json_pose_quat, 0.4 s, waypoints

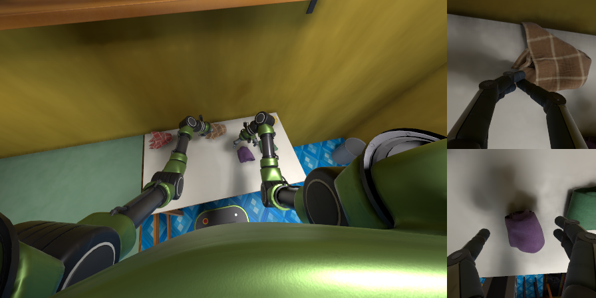R 501 -224 93, 0 1 -100, 0 -100 -1, 108, tips 0 -63 146, 12 62 147, -12 62 147. L 660 -7 52, 30 -8 -95, 0 -100 9, 0, tips 0 0 142, 12 -2 146, -12 -16 145. Base. Head -11 63. Camera 96 -13 900, 44 -9 -89, -19 -98 0
{"right": {"position": [0.501, -0.224, 0.093], "rotation": [0.003, -1.000, -0.001, 0.002], "gripper": 0.108, "thumb": [0.000, -0.063, 0.146], "index": [0.012, 0.062, 0.147], "middle": [-0.012, 0.062, 0.147]}, "left": {"position": [0.660, -0.007, 0.052], "rotation": [0.042, 0.987, 0.009, 0.154], "gripper": 0.000, "thumb": [0.000, 0.000, 0.142], "index": [0.012, -0.002, 0.146], "middle": [-0.012, -0.016, 0.145]}, "base": [0.000, 0.000, 0.000], "head": [-0.192, 1.098]}

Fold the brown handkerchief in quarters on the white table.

{"right": {"thumb": [0.000, -0.063, 0.145]}, "left": {"position": [0.658, -0.013, 0.052], "rotation": [0.024, 0.987, 0.011, 0.157], "thumb": [0.000, 0.005, 0.143], "index": [0.012, -0.004, 0.146], "middle": [-0.012, -0.018, 0.146]}, "head": [-0.193, 1.098]}
